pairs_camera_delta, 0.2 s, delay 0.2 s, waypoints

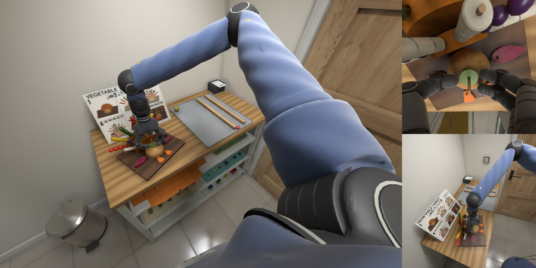R -259 60 798, 0 72 69, 85 -37 38, 35, tips 0 -30 159, 15 27 160, -15 27 160. Base. Camera 667, 0 -72 -69

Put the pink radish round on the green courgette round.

position x=+0 y=-22 z=-21 rotation rx=-0.4 ry=+0.0 rz=+0.0 grip=+1 thumb thumb_x=+0 thumb_y=+0 thumb_z=+0 index index_x=+0 index_y=+0 index_z=+0 middle middle_x=+0 middle_y=+0 middle_z=+0
